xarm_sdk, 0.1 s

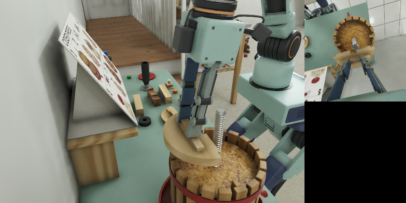R 503 334 1070, 17 0 -99, -1 100 0, 36. Base. Camera 649 665 1317, -19 -84 -50, -97 25 -5
arm.set_servo_cartesian([502.7, 333.8, 1070.4, -179.8, 9.5, -179.6])
arm.set_gripper_position(221)
base.move(0.0, 0.0, 0.0)

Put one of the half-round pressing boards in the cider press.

arm.set_servo_cartesian([496.5, 346.3, 1060.4, -179.9, 9.6, -179.8])
arm.set_gripper_position(0)
